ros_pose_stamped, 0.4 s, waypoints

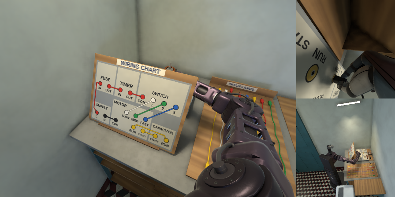R 566 -339 58, 81 -2 -59, 3 100 0, 0, tips 13 30 104, 13 48 105, 6 38 53, -9 36 47, -19 35 43. Base. Head -36 44. Camera 115 -49 517, 59 -42 -69, -58 -81 0
pose: {position: {x: 0.5665, y: -0.3393, z: 0.0578}, orientation: {x: 0.015, y: 0.892, z: -0.005, w: 0.451}}
gripper: {position: 0.0003}
thumb: {thumb_x: 0.0129, thumb_y: 0.0302, thumb_z: 0.1037}
index: {index_x: 0.0133, index_y: 0.0483, index_z: 0.1054}
middle: {middle_x: 0.0056, middle_y: 0.0378, middle_z: 0.0532}
ring: {ring_x: -0.0086, ring_y: 0.0357, ring_z: 0.0470}
little: {little_x: -0.0186, little_y: 0.0352, little_z: 0.0431}
base: {forward: 0.0000, left: 0.0000, turn_left: 0.000}
head: {pan: -0.620, tilt: 0.761}

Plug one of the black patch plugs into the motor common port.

pose: {position: {x: 0.5665, y: -0.3406, z: 0.0473}, orientation: {x: 0.015, y: 0.894, z: -0.004, w: 0.448}}
gripper: {position: 0.0000}
thumb: {thumb_x: 0.0180, thumb_y: 0.0561, thumb_z: 0.0911}
index: {index_x: 0.0192, index_y: 0.0207, index_z: 0.0905}
middle: {middle_x: 0.0056, middle_y: 0.0369, middle_z: 0.0531}
ring: {ring_x: -0.0086, ring_y: 0.0358, ring_z: 0.0465}
little: {little_x: -0.0178, little_y: 0.0342, little_z: 0.0430}
base: {forward: 0.0001, left: 0.0002, turn_left: 0.000}
